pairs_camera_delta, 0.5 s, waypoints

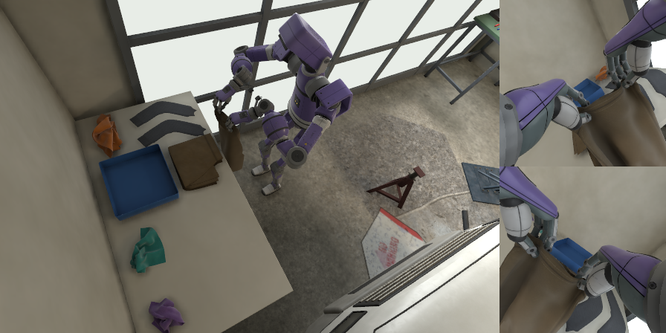R -159 -306 1515, -33 63 70, -71 32 -62, 0, tips 17 46 121, 26 57 126, 3 53 124, -13 50 122. L -98 -212 1472, -43 44 79, 86 -5 50, 0, tips 22 -44 123, 31 -57 126, 4 -53 124, -12 -51 121. Base. Camera 1469, 15 -46 -87

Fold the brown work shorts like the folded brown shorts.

R: position x=-49 y=+24 z=-15 rotation rx=-2.5 ry=-3.4 rz=+1.3 thumb thumb_x=+2 thumb_y=+26 thumb_z=-15 index index_x=-6 index_y=-21 index_z=-10 middle middle_x=+1 middle_y=-8 middle_z=-4 ring ring_x=+0 ring_y=+0 ring_z=+0 | L: position x=-48 y=+23 z=-14 rotation rx=-1.1 ry=-4.1 rz=+1.9 thumb thumb_x=-1 thumb_y=-31 thumb_z=-17 index index_x=-11 index_y=+21 index_z=-9 middle middle_x=+0 middle_y=+5 middle_z=-4 | base forward=+0 left=+0 turn_left=+0.0
